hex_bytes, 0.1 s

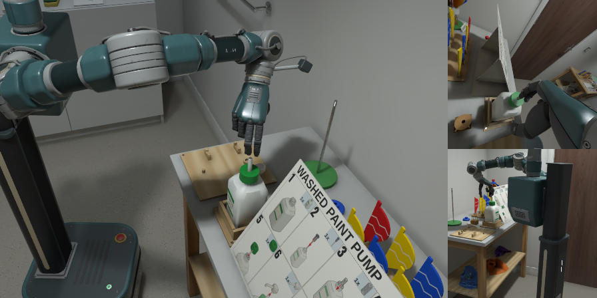R 97 587 739, 3 100 -1, -25 0 -97, 56, tips 15 11 125, 24 82 126, 6 83 126, -10 40 66, -21 39 59. Base. Camera 816, 2 64 77, 100 -4 0

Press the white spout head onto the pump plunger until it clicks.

80B78082980380A7276A8800800800800800800800800800800800800800800800800800800
